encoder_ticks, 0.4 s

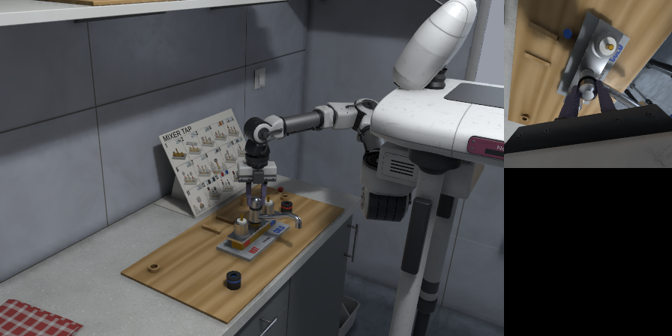R joints 65 108 -81 125 -70 86 111, 621 5 141, -1 1 -100, -77 -64 0, 31. Torso joints 597. Base. Camera -73 1123 801, 49 -78 -39, -84 -55 3
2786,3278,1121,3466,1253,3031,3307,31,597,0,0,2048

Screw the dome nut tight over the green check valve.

2786,3290,1116,3467,1258,3021,3803,0,596,0,0,2048
